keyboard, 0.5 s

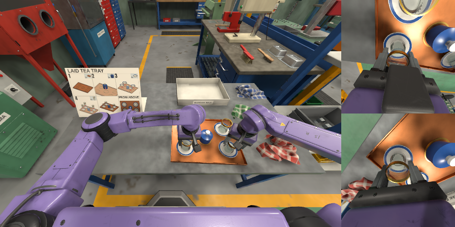R 301 521 242, 0 100 0, -85 0 52, 53. L 78 521 251, 1 100 0, 100 -1 0, 53. Base. Head 0 50. Camera 1393, 0 77 64, 100 0 0

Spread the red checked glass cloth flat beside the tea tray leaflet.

R> a1 r3 s1 z22 L> a1 r4 s1 z22
